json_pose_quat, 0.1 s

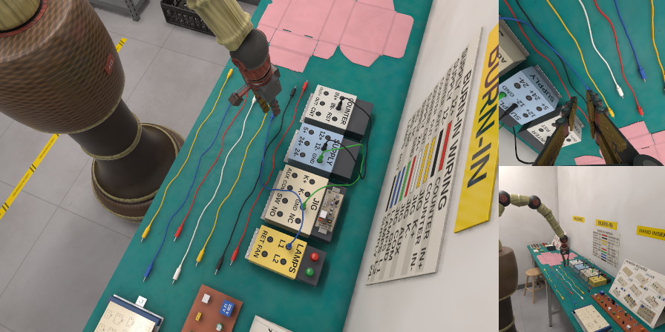R 682 -70 95, 18 13 -97, -73 68 -4, 19. Base. Camera 711 -587 895, -8 38 -92, 99 11 -5
{"arm": {"position": [0.682, -0.070, 0.095], "rotation": [0.109, -0.399, 0.910, 0.025], "gripper": 0.019}, "base": [0.000, 0.000, 0.000]}

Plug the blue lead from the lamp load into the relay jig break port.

{"arm": {"position": [0.682, -0.055, 0.079], "rotation": [0.047, -0.551, 0.833, 0.012]}}
